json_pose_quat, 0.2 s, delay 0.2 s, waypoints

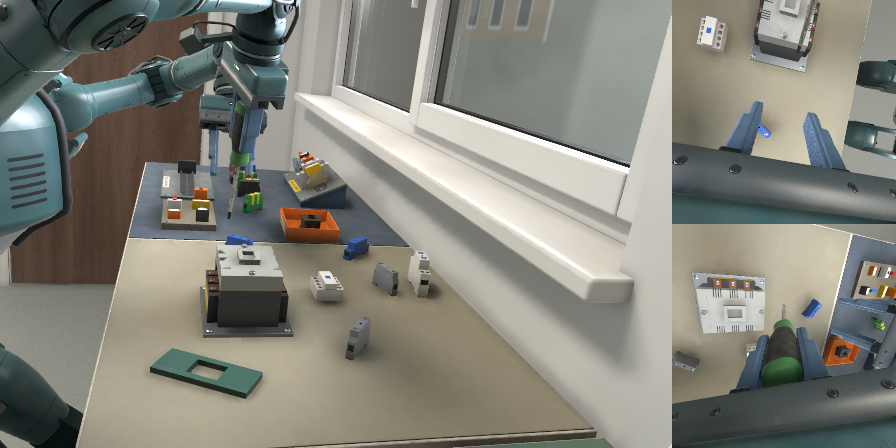R 396 -1 255, -7 34 -94, -39 86 34, 29. L 385 144 174, 3 -46 -89, -100 -8 1, 46. Base. Camera 377 -850 402, 19 94 -29, 98 -16 12
{"right": {"position": [0.396, -0.001, 0.255], "rotation": [0.001, 0.204, -0.963, -0.174], "gripper": 0.029}, "left": {"position": [0.385, 0.144, 0.174], "rotation": [0.165, 0.715, -0.657, 0.174], "gripper": 0.046}, "base": [0.000, 0.000, 0.000]}

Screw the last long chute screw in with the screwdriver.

{"right": {"position": [0.389, -0.009, 0.255], "rotation": [0.001, 0.100, -0.959, -0.265], "gripper": 0.000}, "left": {"position": [0.384, 0.135, 0.184], "rotation": [0.164, 0.716, -0.657, 0.171]}}
